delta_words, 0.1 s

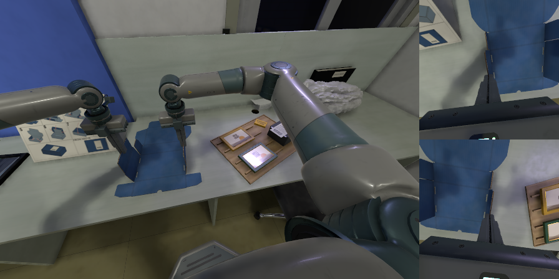R -119 469 429, 2 100 0, 99 -2 17, 2. L -375 467 386, -2 100 0, 99 2 17, 2. Base. Head -20 46. Camera 611, 0 72 69, 100 0 0

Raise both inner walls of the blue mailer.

R right 42 down 22 away 7 tipleft 1 close 2 L left 40 down 22 near 7 tipright 1 close 1 B500500500
